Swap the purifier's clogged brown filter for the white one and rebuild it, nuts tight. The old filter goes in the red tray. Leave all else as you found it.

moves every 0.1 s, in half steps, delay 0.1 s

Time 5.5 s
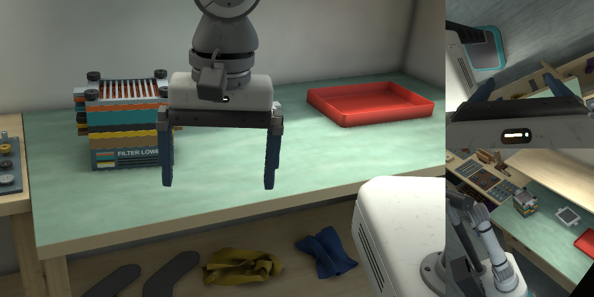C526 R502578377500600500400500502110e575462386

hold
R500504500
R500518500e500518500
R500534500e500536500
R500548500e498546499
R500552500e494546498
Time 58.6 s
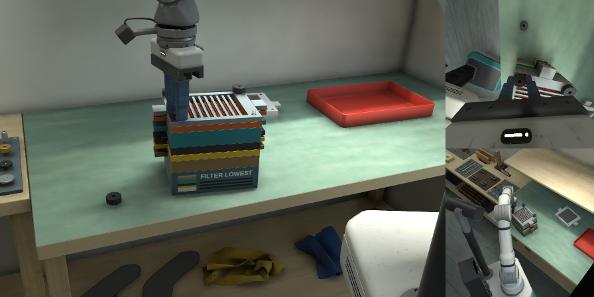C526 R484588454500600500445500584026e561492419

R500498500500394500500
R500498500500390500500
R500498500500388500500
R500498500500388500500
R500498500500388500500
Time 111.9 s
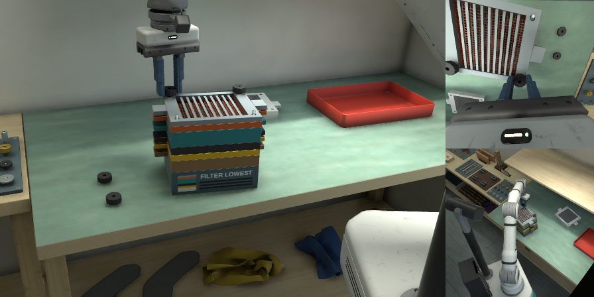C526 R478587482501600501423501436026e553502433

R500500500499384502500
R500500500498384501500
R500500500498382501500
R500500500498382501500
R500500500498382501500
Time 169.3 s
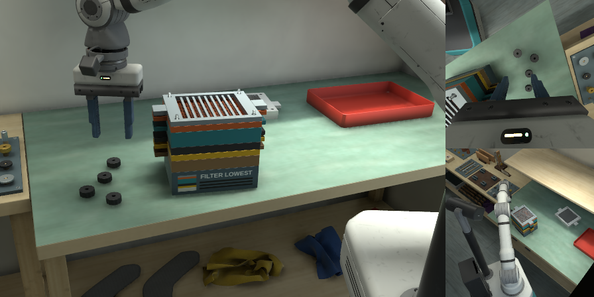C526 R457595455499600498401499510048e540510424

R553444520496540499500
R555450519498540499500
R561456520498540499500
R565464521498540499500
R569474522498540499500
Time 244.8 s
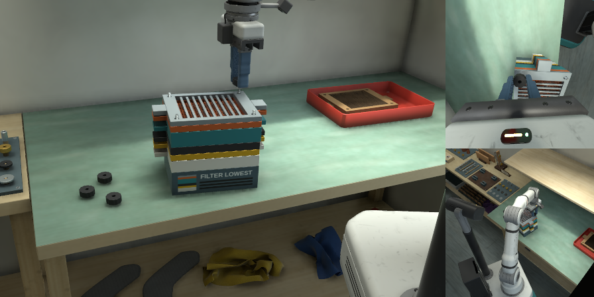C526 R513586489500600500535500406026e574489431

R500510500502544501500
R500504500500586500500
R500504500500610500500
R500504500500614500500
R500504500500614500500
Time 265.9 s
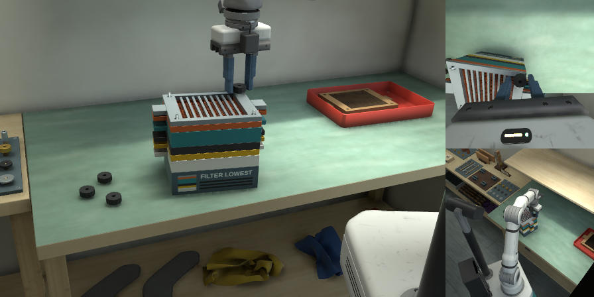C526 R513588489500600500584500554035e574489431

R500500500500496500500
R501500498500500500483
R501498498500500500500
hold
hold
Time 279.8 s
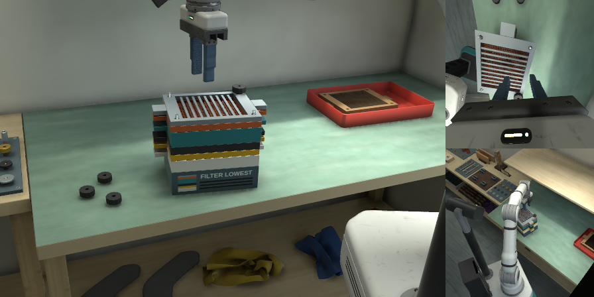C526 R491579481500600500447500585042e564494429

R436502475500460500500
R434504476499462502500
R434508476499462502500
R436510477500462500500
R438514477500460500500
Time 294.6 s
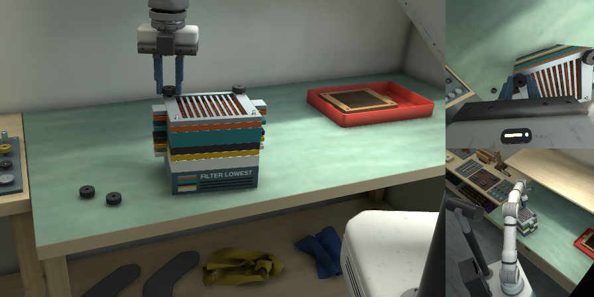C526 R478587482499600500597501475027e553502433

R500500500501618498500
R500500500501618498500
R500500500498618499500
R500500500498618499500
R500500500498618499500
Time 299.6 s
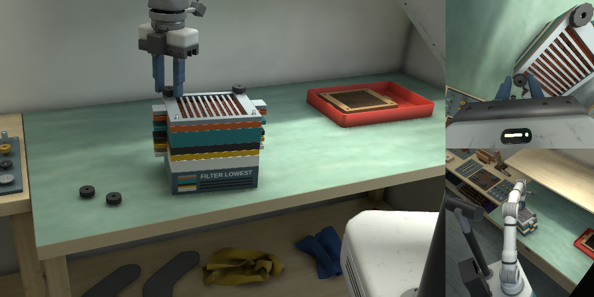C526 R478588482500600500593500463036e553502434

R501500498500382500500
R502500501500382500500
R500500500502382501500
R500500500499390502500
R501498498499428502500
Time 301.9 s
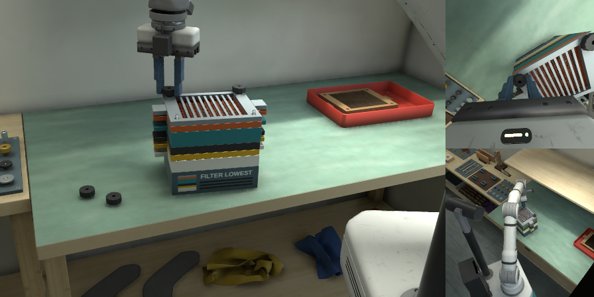C526 R478588482499600500590501455026e553502433

R498500499499618498500
R498500499498618499500
R498500499500618500500
R498500499500618500500
R498500499498618499500
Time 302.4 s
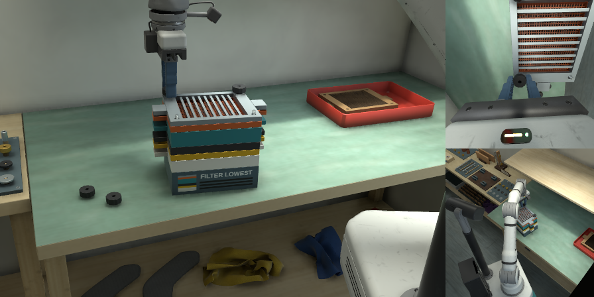C526 R478588482499600501507501400026e553502433

R498500499498618499500
R498500499498618499500
R498500499498618499500
R500500500498618499500
R500500500500618500500
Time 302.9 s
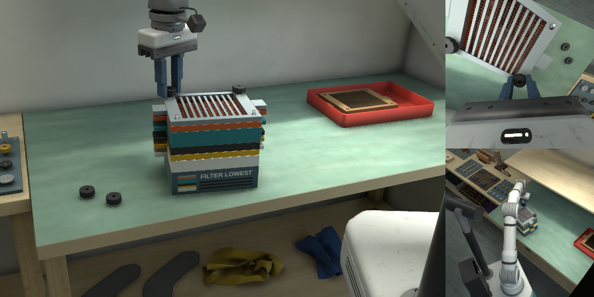C526 R478588482500600501417500444026e553502433

R500500500500618500500
R500500500500618500500
R500500500500618500500
R500500500500618500500
R500500500500618500500
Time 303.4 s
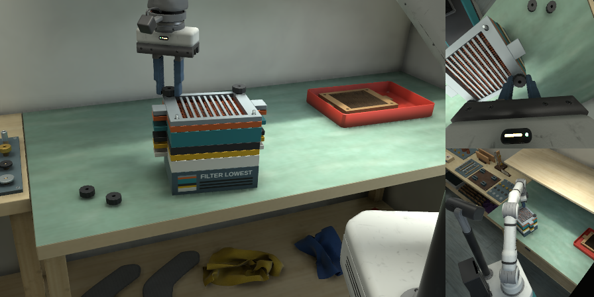C526 R478588482500600501410500544026e553502433

R500500500500616500500
R500500500500616500500
R500500500500618500500
R500500500500618500500
R500500500500610500510
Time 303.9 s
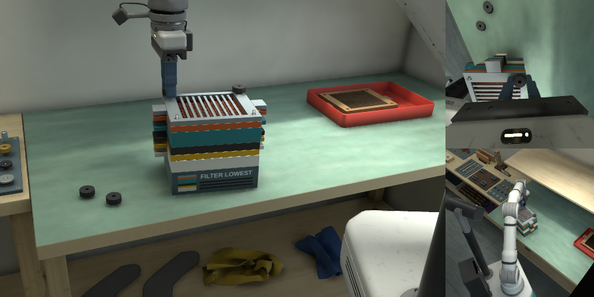C526 R478588482500600500492500600026e553502433

R500500500500572500500
R500500500500530500500
hold
hold
hold
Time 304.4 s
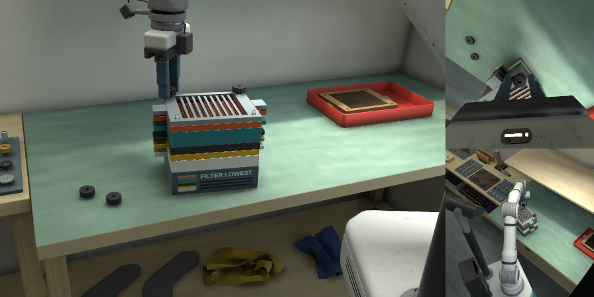C526 R478588482500600500534500594036e553502433

R500498500500454500500
R500498500500408500500
R500500500500384500500
R500500500500382500500
R500500500500382500500
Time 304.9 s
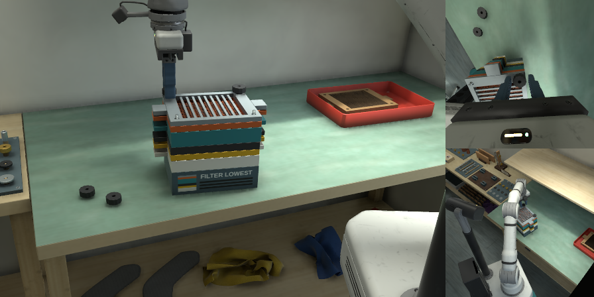C526 R478588482500600500463500593036e553502433

R500500500500382500500
R500500500500382500500
R500500500500382500500
R500498500500382500500
R500498500500382500500
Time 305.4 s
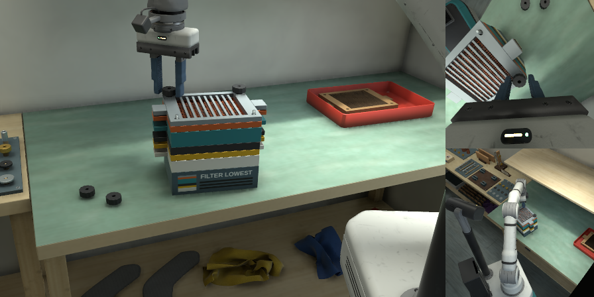C526 R478588482500600501401500515036e553502433

R500500500500382500500
R500500500500382500500
R500500500500382500500
R500498500500382500500
R501500498500384500500
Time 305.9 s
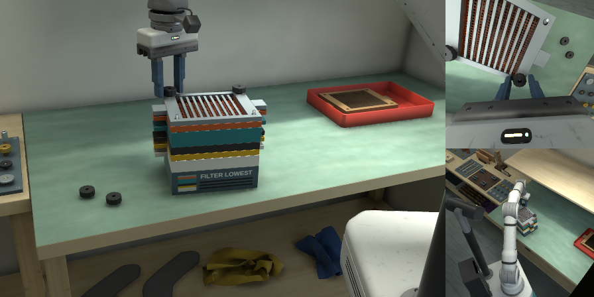C526 R478588482500600501438500422036e553502433

R501500498500384500500
R500500500500382500500
R500498500500382500500
R500500500500382500500
R500500500500382500500
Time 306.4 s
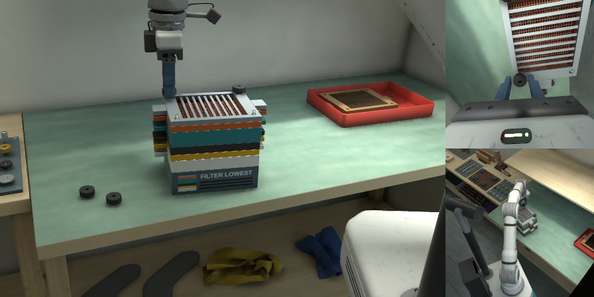C526 R478588482500600500536500407036e553502433

R500500500500382500500
R500500500500382500500
R500500500500382500500
R500500500499382502500
R500498500499382502500
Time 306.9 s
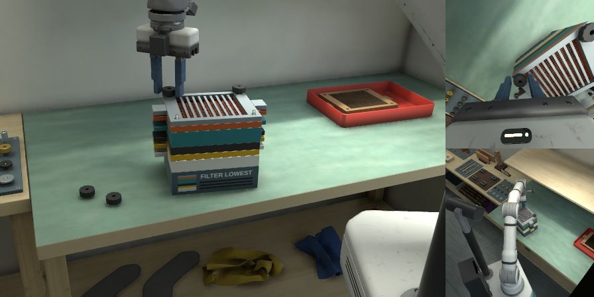C526 R478588482500600500599500484036e553503434

R502498501500384500500
R500500500502384501500
R500500500500390500500
R501498498500428500500
R500500500500470500500
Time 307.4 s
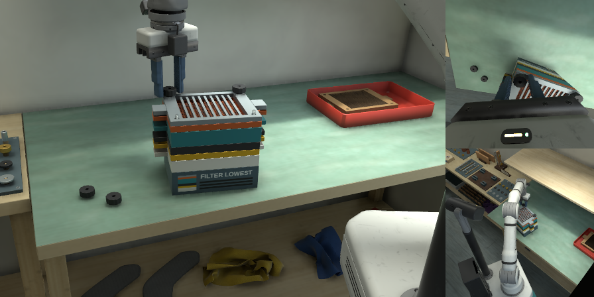C526 R478588482500600500573500569036e553503434

hold
R500500500500500500482
hold
hold
hold
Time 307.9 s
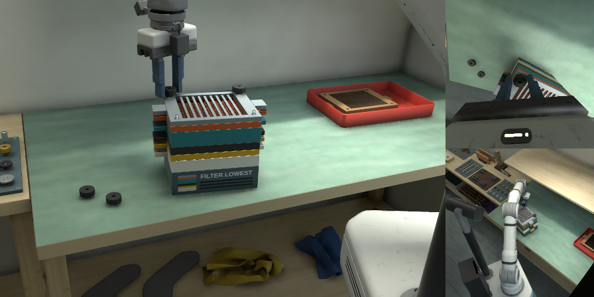C526 R478588482500600500571500571027e553503434

hold
hold
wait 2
R500500500499546502500
R500500500499594502500
R500500500500616500500
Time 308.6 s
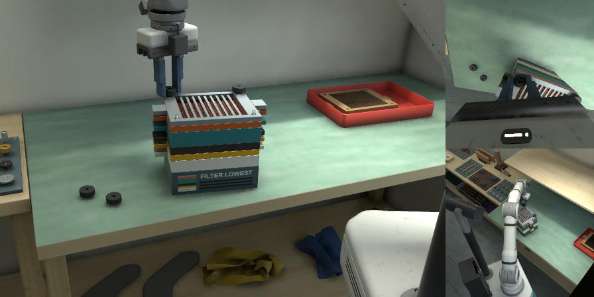C526 R478588482500600500589500546026e553502433

R500500500500618500500
R500500500500618500500
R498500499500618500500
R498500499500618500500
R498500499500618500500
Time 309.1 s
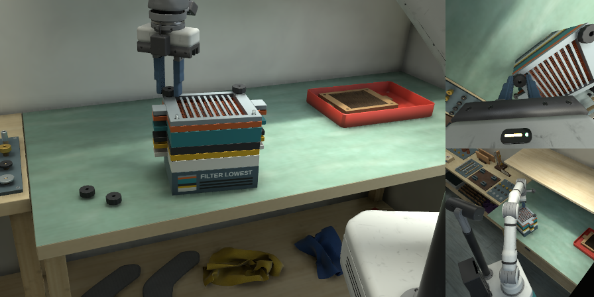C526 R478588482500600500584500446026e553502433

R498500499500618500500
R498500499500618500500
R498500499500618500500
R498500499500618500500
R498500499500618500500
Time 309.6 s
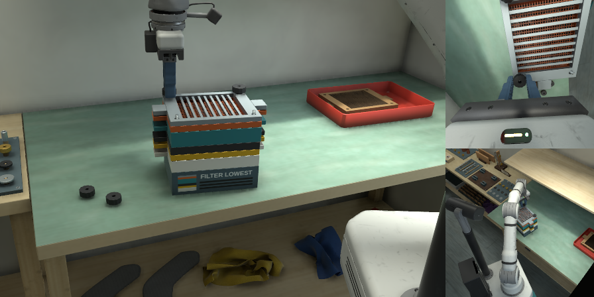C526 R478588482500600500496500400026e553502433

R498500499500618500500
R498500501501616498500
R498500501501616498500
R498500501501618498500
R498500501501618498500
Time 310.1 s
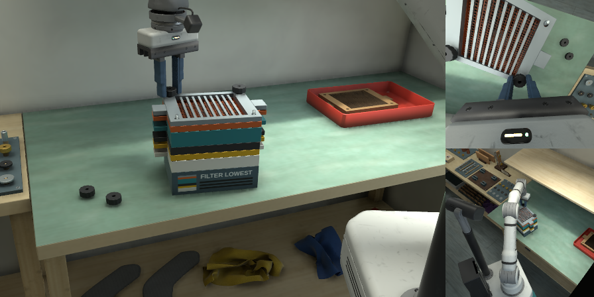C526 R478588482500600500412500453026e553502433

R499500502501618498500
R499500502501618498500
R499500502501618498500
R499500502501618498500
R499500502501618498500
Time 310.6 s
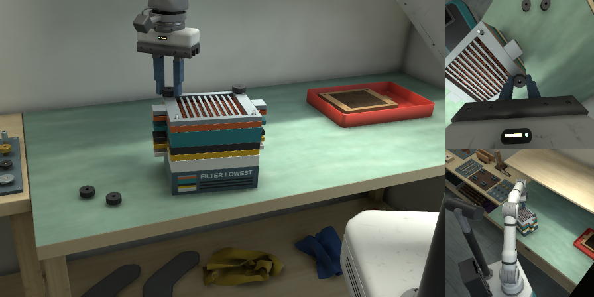C526 R478588482500600500415500552026e553502433

R499500502501618498500
R500500500501618498500
R500500500499618498500
R500500500498618499500
R500500500500610500510
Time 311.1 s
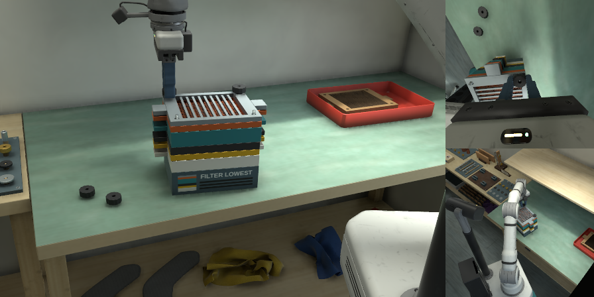C526 R478588482500600500502500600026e553502433

R500500500500572500509
hold
hold
hold
hold
R500500500500454500500
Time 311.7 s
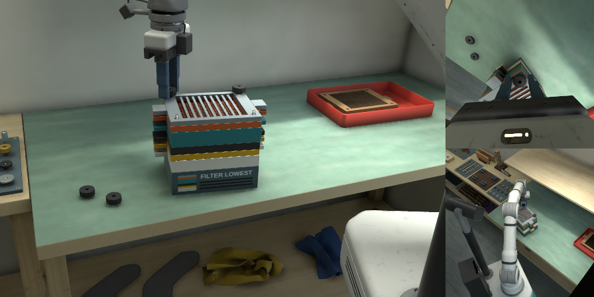C526 R478588482500600500533500594035e553502433

R500500500500408500500
R500500500500384500500
R500498500500382500500
R500498500500382500500
R500500500500382500500
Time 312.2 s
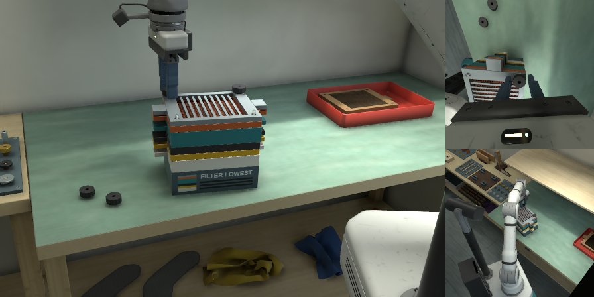C526 R478588482500600500444500583035e553502433

R502500501500382500500
R502500499500382500500
R500498500500384500500
R500500500500384500500
R500500500500382500500
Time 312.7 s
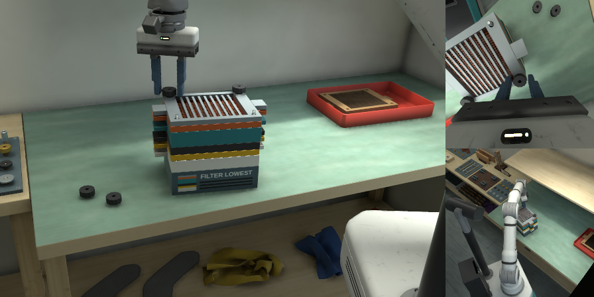C526 R478588482500600501400500494035e553502433

R500500500500382500500
R500498500500382500500
R500500500500382500500
R500500500500382500500
R500500500500382500500
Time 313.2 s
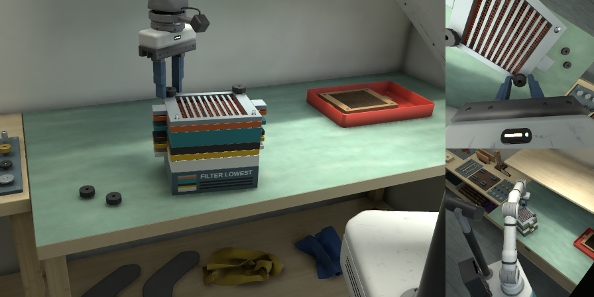C526 R478588482500600501455500411035e553502433

R500500500500382500500
R500500500500384500500
R500500500500384500500
R500500500500382500500
R500500500500382500500
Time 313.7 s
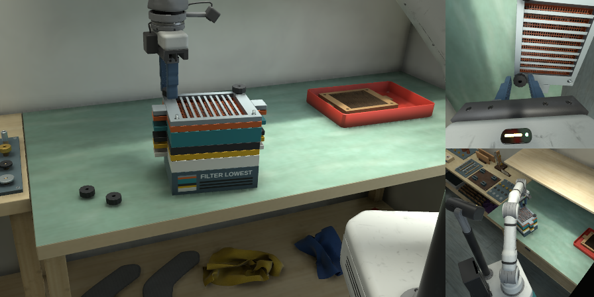C526 R478588482500600500554500416035e553502433

R500498500500382500500
R500498500500382500500
R501500498499382502500
R501500498499382502500
R500500500502382501500
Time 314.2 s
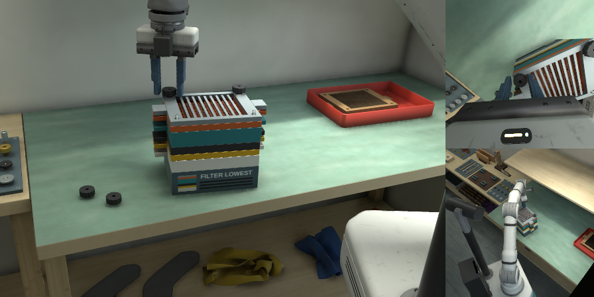C526 R478588482500600500600500505035e553502434

R500500500502382501500
R500500500500390500500
R500498500500430500500
R500500500500472500500
hold
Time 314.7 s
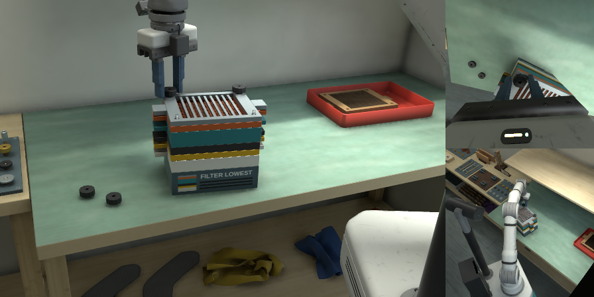C526 R478588482500600500571500570035e553502433

R500500500500500500465
hold
hold
hold
hold
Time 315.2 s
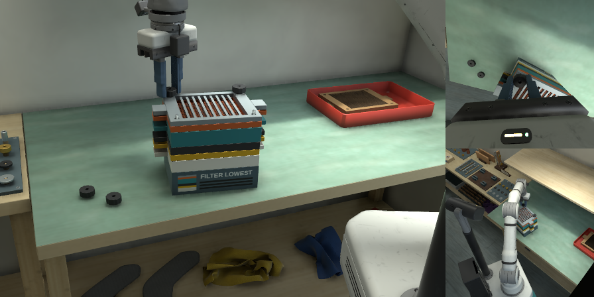C526 R478588482500600500571500570027e553502433

hold
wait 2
R500500500500544500500
R500500500500588500500
R500500500500610500500
R500500500500612500500
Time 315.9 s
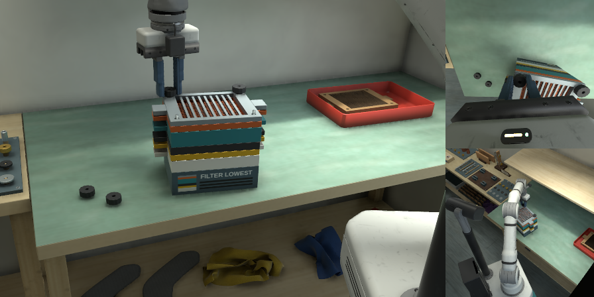C526 R478588482500600500596500529026e553502433

R500500500500612500500
R500500500500612500500
R498500499500612500500
R498500499500612500500
R498500499500612500500
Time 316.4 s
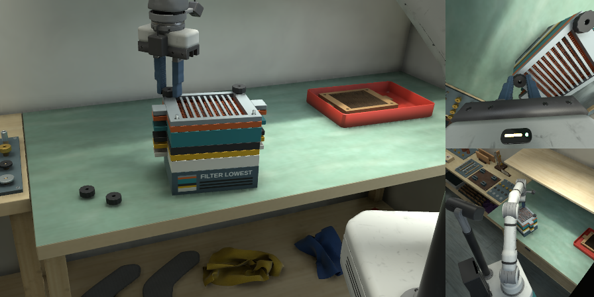C526 R478588482500600500576500436026e553502433

R498500499500614500500
R498500499500614500500
R498500499500612500500
R498500499500612500500
R498500501500612500500
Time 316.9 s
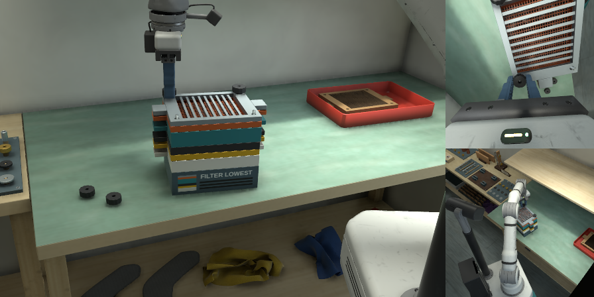C526 R478588482500600500487500401026e553502433

R498500501500612500500
R498500501500612500500
R498500501500612500500
R498500501500612500500
R499500502501612498500
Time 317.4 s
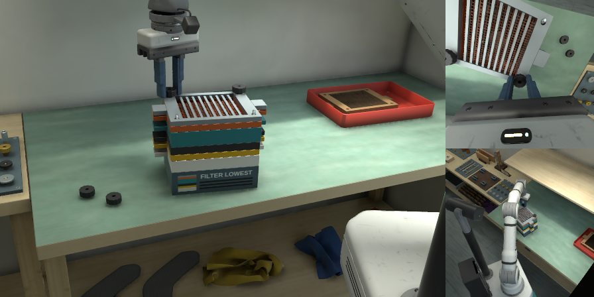C526 R478588482500600500410500456026e553502433

R499500502501610498500
R499500502501594498500
R499500502501578498500
R499500502501568498500
R499500502501566498500
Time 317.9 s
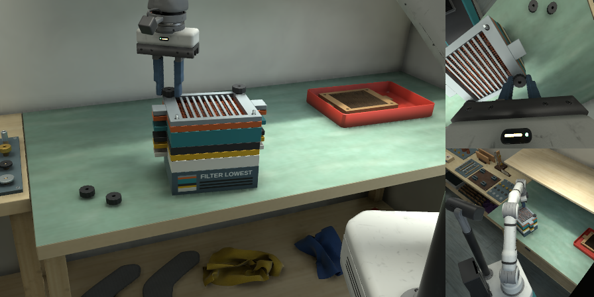C526 R478588482500600500406500533026e553502433

R499500502500566500500
R499500502500566500500
R499500502500566500500
R501500502500566500500
R501500502500566500500
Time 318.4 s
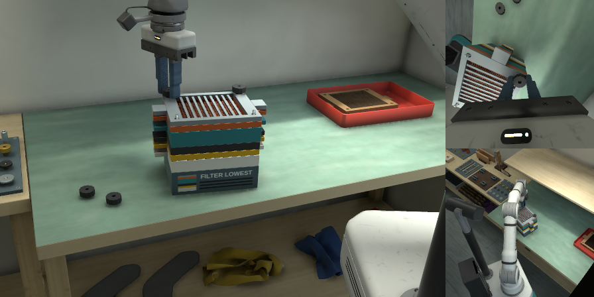C526 R478588482500600500439500579026e553502433

R502500501500568500500
R502500501500568500500
R502498501500564500500
R502498501498542499500
hold
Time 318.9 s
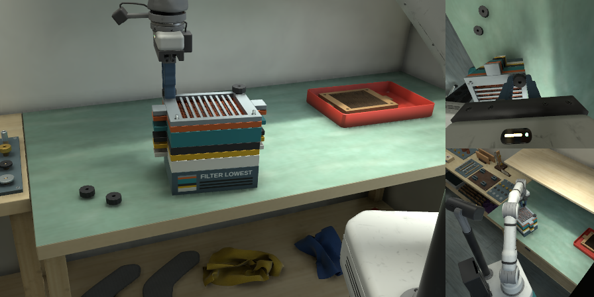C526 R478588482500600500486500599026e553502433

hold
hold
R502498501500502500516
hold
hold
R500500500
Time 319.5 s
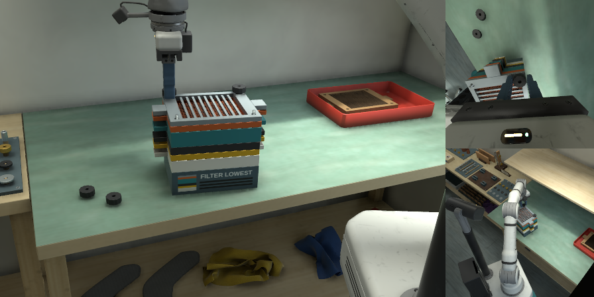C526 R478588482500600500487500599040e553502433

hold
hold
R499486498500498500500
R497464495500494500500
R490456485500486500500
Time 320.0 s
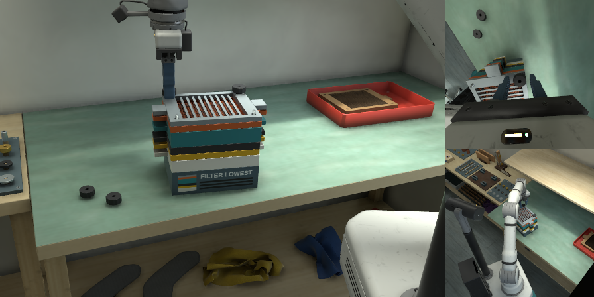C526 R477585481500600500486500599042e553502433

R482470473500474500500
R477490463500464500500
R475500462500462500500
R475504462500462500500
R474508464498462499500
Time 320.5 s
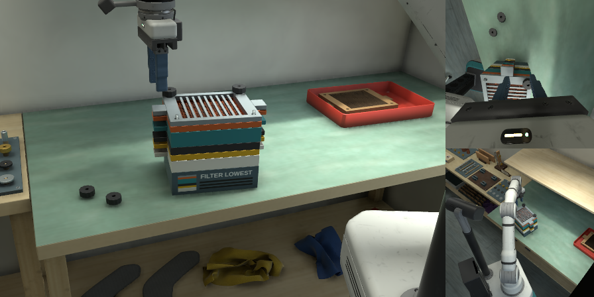C526 R472582473500600500458500591042e551502429

R476514465498460499500
R478518465500460500500
R480522466500462500500
R480524466500462500500
R483528471500462500500
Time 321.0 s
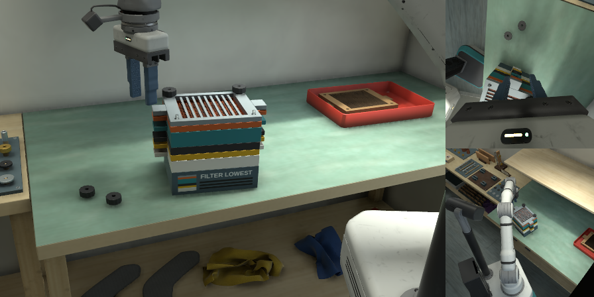C526 R466586464501600500430500571042e547504426

R483530471499462502500
R486532474499462502500
R488536476500462500500
R487538478500462500500
R487538478500462500500
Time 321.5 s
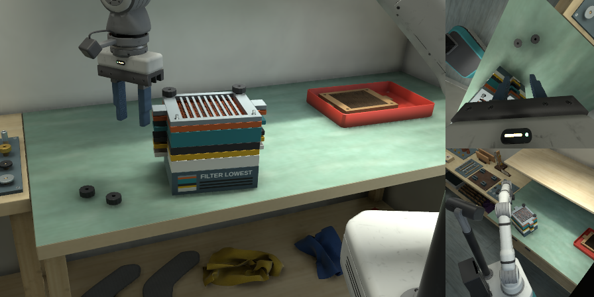C526 R462595457500600500410500543042e544506424

R487536478500462500500
R488538476500460500500
R488538476500460500500
R490538477500462500500
R489538479500462500500
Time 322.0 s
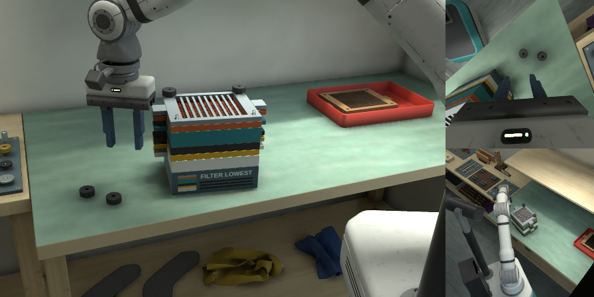C526 R459605452500600500400500509042e539510422

R487538478500462500500
R487536478500462500500
R488536476499462502500
R489538479498464499500
R489536480500466500500
